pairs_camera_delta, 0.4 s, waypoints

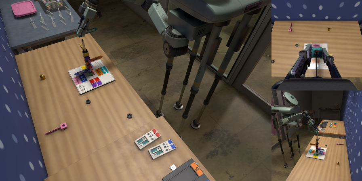R -322 -345 1067, -49 76 42, -52 -65 56, 31. Base. Camera 944, 0 -65 -76

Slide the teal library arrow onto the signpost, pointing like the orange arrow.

position x=+7 y=+18 z=+6 rotation rx=+0.0 ry=+0.3 rz=+0.3 grip=-8 | base forward=+0 left=+0 turn_left=+0.0
